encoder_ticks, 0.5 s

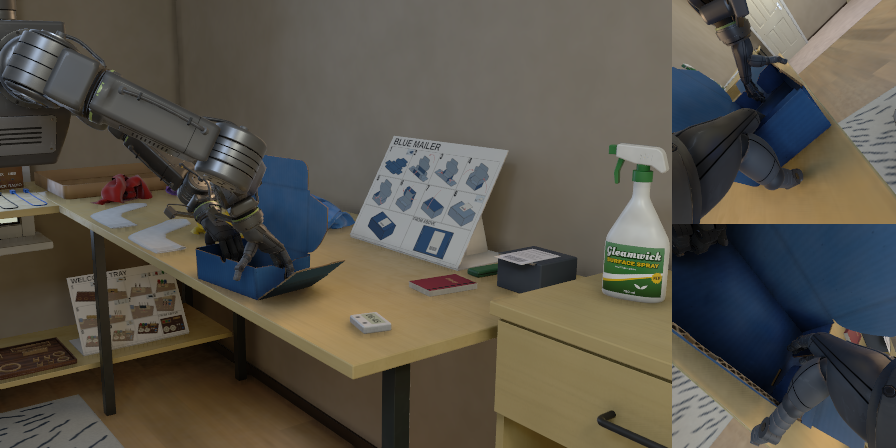R joints 61 27 -94 91 38 -76 67, 492 -101 32, -25 -24 -94, 96 5 -27, 81, tips 13 -19 99, 18 96 100, 8 99 100, -13 93 101, -24 90 84. L joints 74 34 -121 76 -28 25 88, 502 104 15, 3 -12 -99, -14 98 -12, 36, tips 13 -14 104, 18 -63 105, 3 -62 105, -10 -63 103, -23 -79 90. Torso joints 797. Base. Camera -226 -1433 478, 55 81 -21, 83 -56 0
2742,2358,974,3088,2478,1183,2806,81,13,-19,99,18,96,100,8,99,100,-13,93,101,-24,90,84,2891,2434,677,2907,1727,2331,3054,36,13,-14,104,18,-63,105,3,-62,105,-10,-63,103,-23,-79,90,797,0,0,2048

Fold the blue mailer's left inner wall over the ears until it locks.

2743,2356,972,3088,2474,1179,2809,81,11,-19,99,18,97,100,3,97,101,-10,100,96,-24,95,81,2984,2379,559,2941,1702,2284,3174,21,13,-21,104,18,-55,105,3,-52,105,-10,-51,103,-23,-80,90,797,0,0,2048
